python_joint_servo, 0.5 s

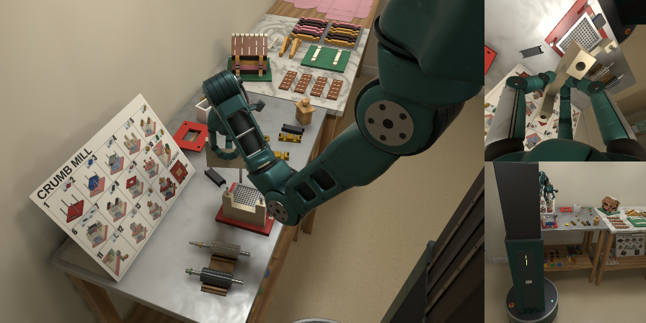R joints 21 21 119 -30 -109 -148, 429 -188 1068, -1 2 -100, -33 94 2, 9, tips 0 -26 152, 6 3 152, -5 3 152. Torso joints 797. Base. Camera 130 437 1700, 28 -67 -69, -92 -38 0
arm.servo_j([0.368, 0.361, 2.074, -0.530, -1.906, -2.590])
arm.gripper.move(0.009)
arm.move_thumb(0.000, -0.026, 0.152)
arm.move_index(0.006, 0.003, 0.152)
arm.move_middle(-0.005, 0.003, 0.152)
torso.move(0.797)
base.move(0.000, 0.000, 0.000)

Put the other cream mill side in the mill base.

arm.servo_j([0.502, 0.312, 2.130, -0.608, -1.941, -2.531])
arm.gripper.move(0.013)
arm.move_thumb(0.000, -0.011, 0.146)
arm.move_index(-0.013, -0.007, 0.137)
arm.move_middle(0.015, -0.009, 0.137)
